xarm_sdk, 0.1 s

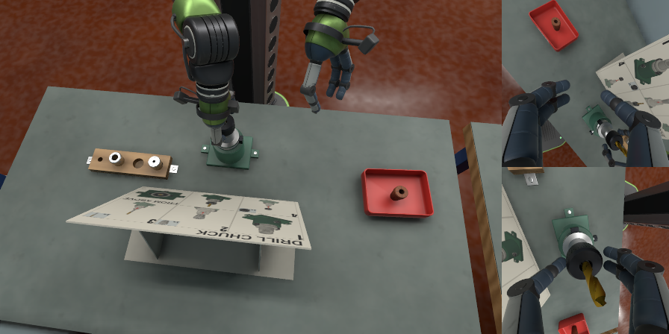R 416 286 160, -20 -9 -98, -90 -37 22, 54, tips 0 -36 146, 12 34 147, -12 34 146. L 318 476 274, 30 32 -90, 94 -25 23, 45, tips 0 32 145, 12 -30 146, -12 -30 146. Base. Camera 681 542 762, -31 -22 -93, -52 85 -3
right.set_servo_cartesian([415.8, 286.5, 159.6, 167.2, -0.2, -67.9])
right.set_gripper_position(362)
right.move_thumb(0.0, -36.4, 145.6)
right.move_index(11.5, 34.5, 146.6)
right.move_middle(-11.5, 34.4, 146.5)
left.set_servo_cartesian([318.2, 476.3, 273.5, 165.9, -22.4, 80.4])
left.set_gripper_position(302)
left.move_thumb(0.0, 31.6, 145.1)
left.move_index(11.5, -30.3, 145.9)
left.move_middle(-11.5, -30.1, 146.3)
base.move(0.0, 0.0, 0.0)

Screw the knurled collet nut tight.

right.set_servo_cartesian([417.3, 287.4, 159.3, 168.1, -0.2, -43.4])
right.set_gripper_position(363)
right.move_index(11.5, 34.8, 146.7)
right.move_middle(-11.5, 34.2, 146.6)
left.set_servo_cartesian([318.1, 476.4, 273.5, 165.9, -22.4, 80.4])
left.set_gripper_position(304)
left.move_thumb(0.0, 31.7, 145.0)
left.move_index(11.5, -29.9, 145.8)
base.move(0.1, 0.0, 0.0)
